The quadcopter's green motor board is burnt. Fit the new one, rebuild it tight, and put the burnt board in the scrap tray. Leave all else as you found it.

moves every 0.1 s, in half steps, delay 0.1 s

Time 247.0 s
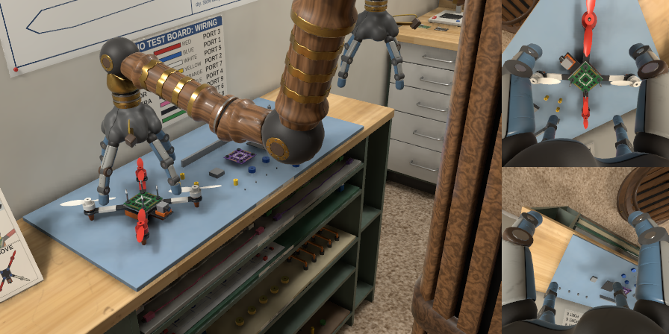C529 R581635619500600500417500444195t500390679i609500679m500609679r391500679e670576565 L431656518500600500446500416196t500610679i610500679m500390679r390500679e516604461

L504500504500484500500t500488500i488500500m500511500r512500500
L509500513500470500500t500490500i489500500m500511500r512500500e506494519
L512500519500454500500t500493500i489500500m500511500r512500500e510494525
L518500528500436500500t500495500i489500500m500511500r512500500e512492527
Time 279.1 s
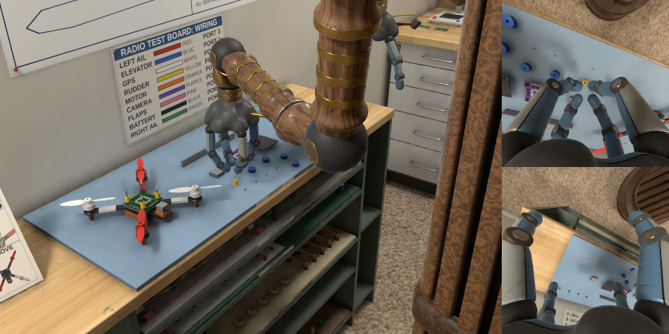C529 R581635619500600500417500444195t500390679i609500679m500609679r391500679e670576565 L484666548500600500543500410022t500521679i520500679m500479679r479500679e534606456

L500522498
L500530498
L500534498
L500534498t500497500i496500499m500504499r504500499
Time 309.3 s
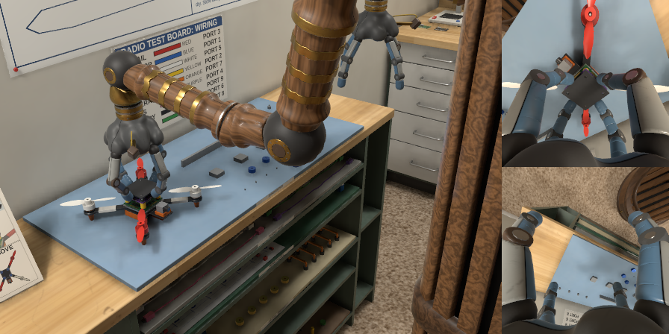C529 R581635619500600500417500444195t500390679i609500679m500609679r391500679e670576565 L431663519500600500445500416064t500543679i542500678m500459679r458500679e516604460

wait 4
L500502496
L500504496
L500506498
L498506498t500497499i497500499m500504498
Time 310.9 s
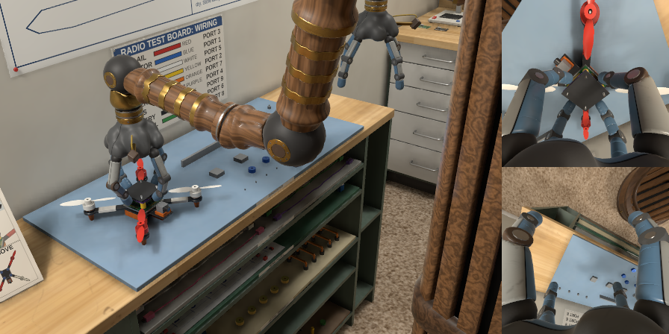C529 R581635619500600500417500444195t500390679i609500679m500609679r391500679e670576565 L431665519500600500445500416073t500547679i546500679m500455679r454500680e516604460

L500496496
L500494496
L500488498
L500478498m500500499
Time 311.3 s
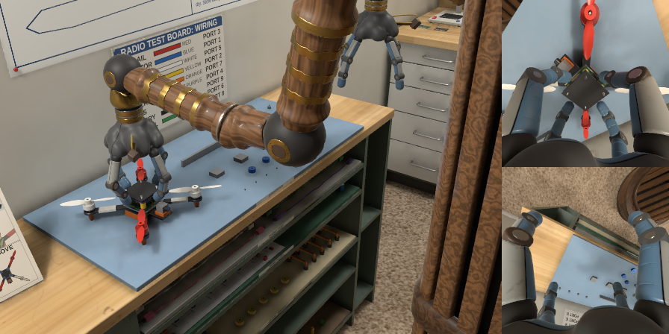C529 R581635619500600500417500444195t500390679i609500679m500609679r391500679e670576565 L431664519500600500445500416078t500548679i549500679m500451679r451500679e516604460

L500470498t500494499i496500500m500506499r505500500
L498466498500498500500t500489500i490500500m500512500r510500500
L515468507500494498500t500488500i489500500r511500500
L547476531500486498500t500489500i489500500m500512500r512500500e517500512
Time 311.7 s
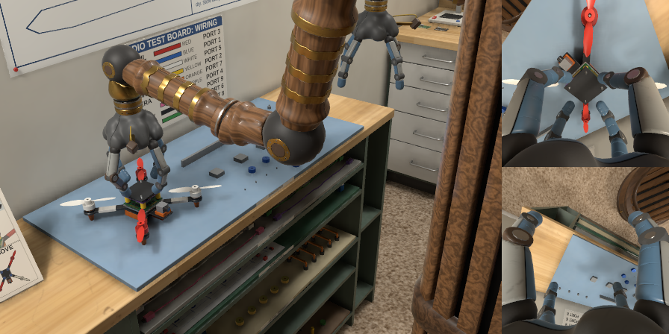C529 R581635619500600500417500444195t500390679i609500679m500609679r391500679e670576565 L431659519500600500446500416068t500543679i545500679m500455679r455500679e516604460

L572486549500478500500t500488500i488500500m500513500r512500500e527502509
L581496558500468500500t500490500i488500500m500512500r512500500
L583506558500456498500t500495500i493500500m500506500r505500500
L583510558500448498500t500497500i495500500m500505500r505500500
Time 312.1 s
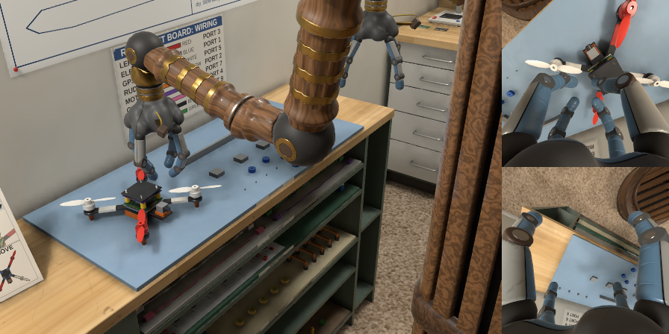C529 R581635619500600500417500444195t500390679i609500679m500609679r391500679e670576565 L444656528500600501460500408039t500528679i531500679m500470679r469500679e521605460

L583510558500442498500t500497499i497500499m500505498r504500499
L583510556500438498500t500499500i498500500m500502500r502500500
L583512556500438498500i498500500r502500500
L583512558500438498500e534492527
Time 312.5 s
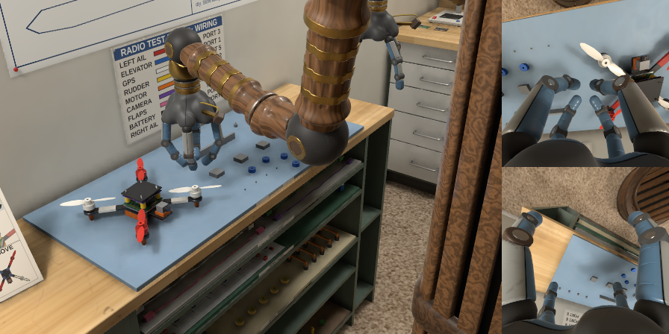C529 R581635619500600500417500444195t500390679i609500679m500609679r391500679e670576565 L463658542500600500503500400030t500525679i526500679m500476678r474500679e527605461

L583510558500438498500r501500500e535490531
L583510558502438498500e535488531
L581510558502438500500
L583510558500438500500
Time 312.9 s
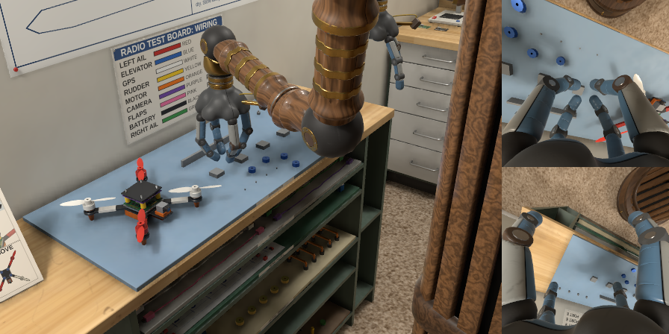C529 R581635619500600500417500444195t500390679i609500679m500609679r391500679e670576565 L483661556500600500553500415031t500525679i525500679m500475679r475500679e536603467

L583510556500438498500
L583510558502438498500
L579510556502442500500
L574508551500450500500
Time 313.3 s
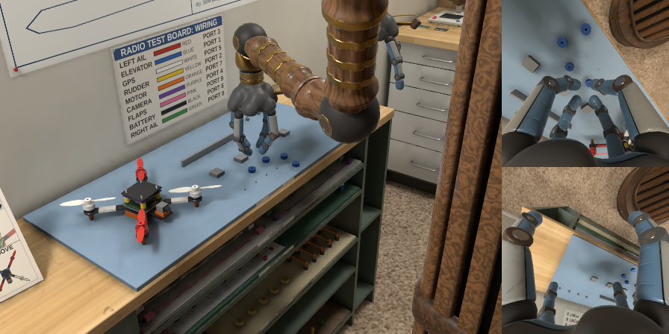C529 R581635619500600500417500444195t500390679i609500679m500609679r391500679e670576565 L499664568500600500583500444031t500525679i525500679m500475679r475500679e543600473

L564506544500460500500e536474540
L553504535502470500500e531476533
L540504524502480500500
L525502514502490500500
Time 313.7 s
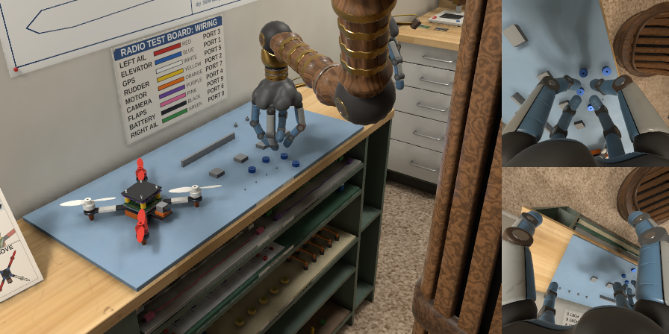C529 R581635619500600500417500444195t500390679i609500679m500609679r391500679e670576565 L515666579500600500597500475031t500525679i525500679m500475679r475500679e551594481

L512500505502496498500
hold
L500498498
L500498498500500500500
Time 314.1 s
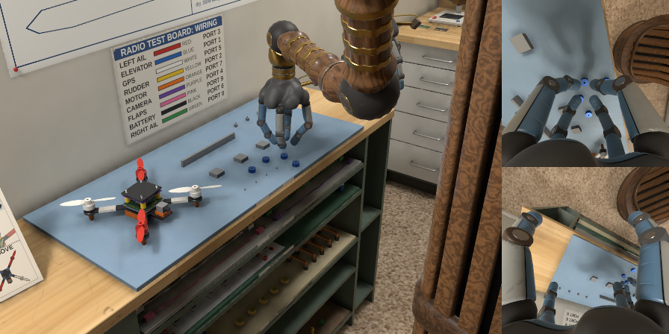C529 R581635619500600500417500444195t500390679i609500679m500609679r391500679e670576565 L517666581500600500598500478031t500525679i525500679m500475679r475500679e552594482

hold
hold
hold
L498504498
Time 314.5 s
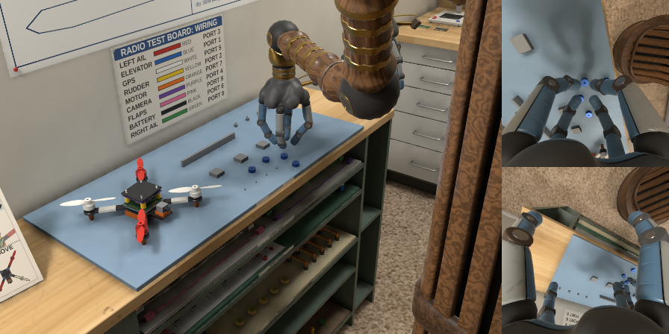C529 R581635619500600500417500444195t500390679i609500679m500609679r391500679e670576565 L518666581500600500598500478031t500525679i525500679m500475679r475500679e552594482

L498512498
L498522498
L498530500
L500534498
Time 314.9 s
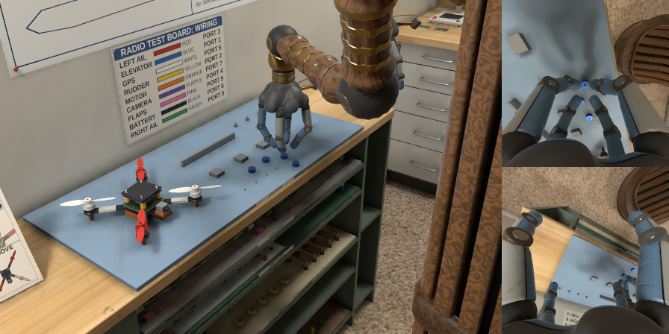C529 R581635619500600500417500444195t500390679i609500679m500609679r391500679e670576565 L517670581500600500598500478031t500525679i525500679m500475679r475500679e551593482

L500534498t500497500i497500500m500504500r503500500
L500526496t500495500i495500500m500506500r505500500
L500514496t500495500m500506500r505500500
Lt500495500i495500500m500507499r505500500
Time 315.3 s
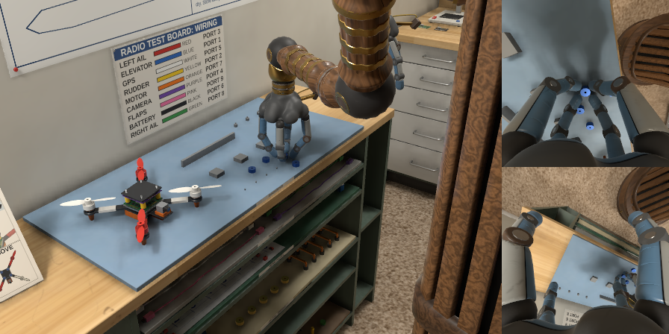C529 R581635619500600500417500444195t500390679i609500679m500609679r391500679e670576565 L517677581500600500598499478024t500522679i522500679m500478680r478500679e550593483

Lt500495500i495500500m500507499r506500500
L498498498t500495500i495500500r506500500
Lt500500499i494500499m500501499r503500499
Lt500496498i495500497m500506497r505500497
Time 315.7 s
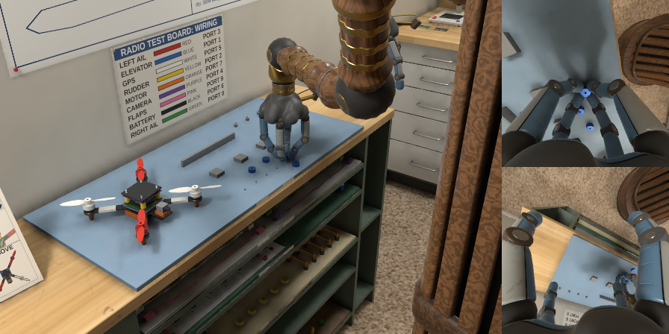C529 R581635619500600500417500444195t500390679i609500679m500609679r391500679e670576565 L517677581500600500598500478016t500518680i518500680m500482680r482500680e550594483

Lt500493496i491500494m500511494r509500494
Lt500490495i488500492m500514492r513500492
Li488500493r512500493
hold
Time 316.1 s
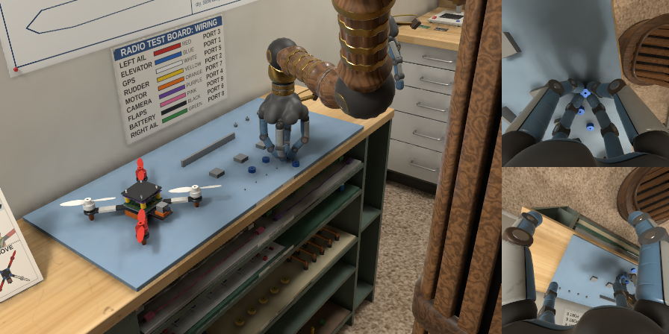C529 R581635619500600500417500444195t500390679i609500679m500609679r391500679e670576565 L517677581500600500598500478014t500517679i517500678m500484679r483500678e550594483

L500494496m499512494
L500490496
L500486498
L498478496500498500500
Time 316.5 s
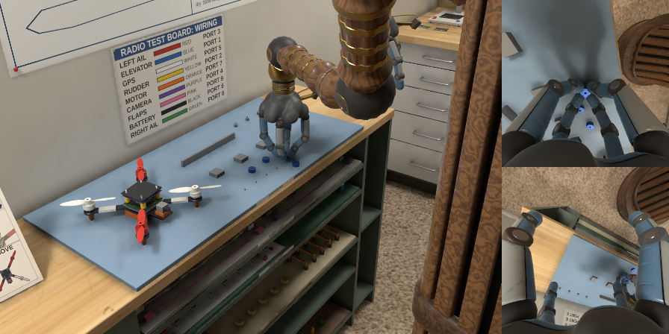C529 R581635619500600500417500444195t500390679i609500679m500609679r391500679e670576565 L517675581500600500598500478015t500517679i517500678m500483679r483500679e550594482

L495462491500492500500
L485452485500480500500
L465462469500464500500
L444478451498450500500e501508488
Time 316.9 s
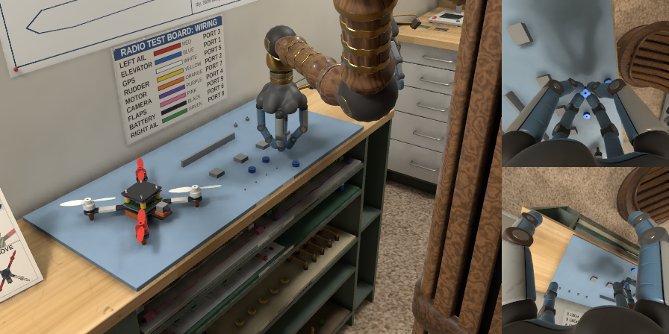C529 R581635619500600500417500444195t500390679i609500679m500609679r391500679e670576565 L515668580500600501599500489015t500517679i517500678m500483679r483500679e551594481

L431486439498434500500e501508486
L428486437500420500500e501506486
L426488437500410500500
L426488435498404500500
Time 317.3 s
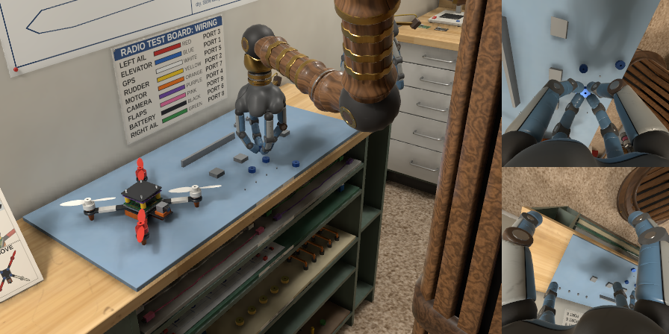C529 R581635619500600500417500444195t500390679i609500679m500609679r391500679e670576565 L498664566500600501587499550015t500517679i517500678m500483679r483500679e551597475

L426486435498402500500
L424486435498402500500
L426486435498404500500
L426486435498404500500e511482533
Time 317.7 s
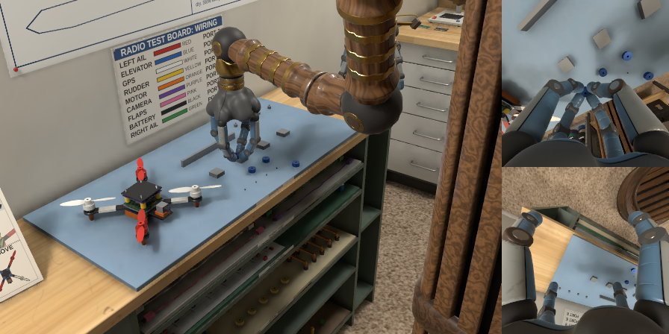C529 R581635619500600500417500444195t500390679i609500679m500609679r391500679e670576565 L483662554501600501538499592015t500517679i517500678m500483679r483500679e552597474

L426484437498404500500i489499494m499513493r511501494
L426484437498402500500
L424486435498404502500
L424486437498408502500
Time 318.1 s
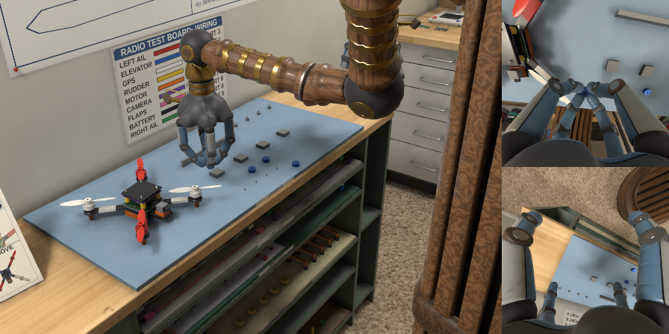C529 R581635619500600500417500444195t500390679i609500679m500609679r391500679e670576565 L465658538501600501458499591015t500517679i517499678m500483679r483500679e554592484

L429486441498416502500e491450579
L435488446498428502500e487436591
L448490455498446502500e481440579
L459492466498460502500e475462550
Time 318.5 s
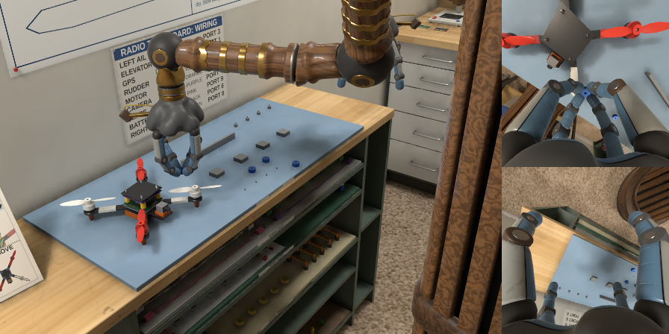C529 R581635619500600500417500444195t500390679i609500679m500609679r391500679e670576565 L452657528501600501419500558015t500517679i517499678m500483679r483500679e552583497

L470494477498476502500e480484524
L481496484500490502500e485494509
L491498491
hold
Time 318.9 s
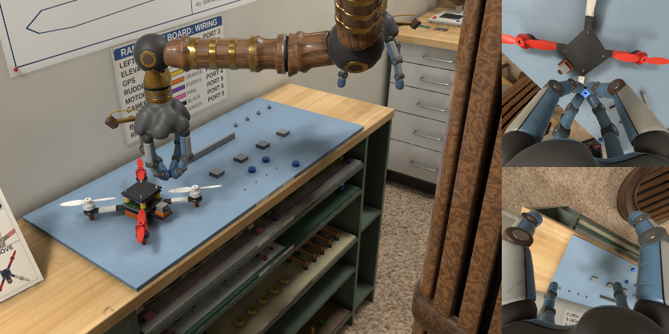C529 R581635619500600500417500444195t500390679i609500679m500609679r391500679e670576565 L447656524501600501411500545015t500517679i517499678m500483679r483500679e549578504

hold
hold
hold
hold
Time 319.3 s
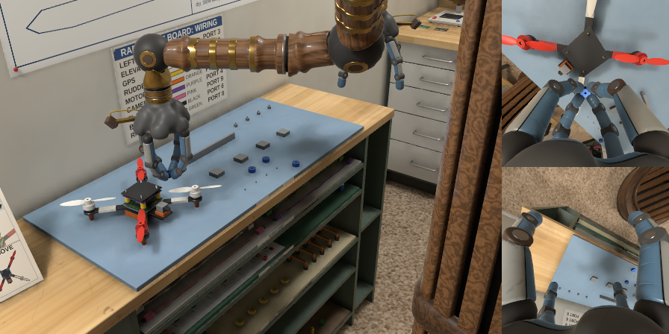C529 R581635619500600500417500444195t500390679i609500679m500609679r391500679e670576565 L447656524500600500411500545015t500517679i517499678m500483679r483500679e549578504

hold
L492500499500492500500
L482500500500482500500e479472534
L466500503500472500500e463452555
L453500508500464500500e448440561
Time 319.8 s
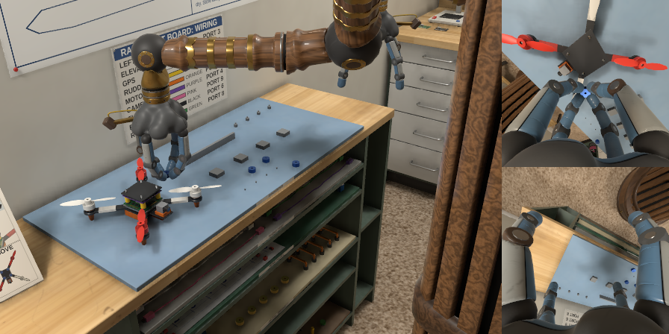C529 R581635619500600500417500444195t500390679i609500679m500609679r391500679e670576565 L445656524500600500408500539015t500517679i517499678m500483679r483500679e547576507

L443500509500464500500e432430564
L439500510500470500500e426430557
L451506507500482502500e441458533
L470512503500492502500
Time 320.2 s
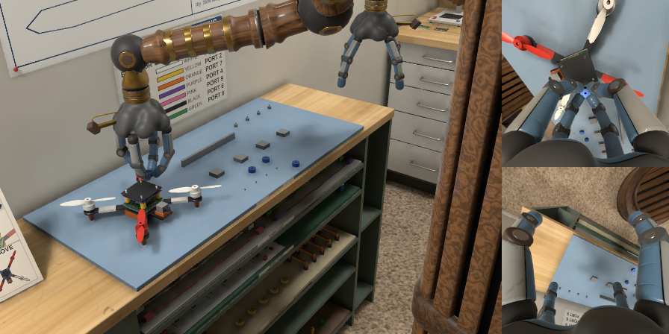C529 R581635619500600500417500444195t500390679i609500679m500609679r391500679e670576565 L433657526501600501401501515015t500517679i517499678m500483679r483500679e533562520

L486512499
L496510496
L500508498
hold
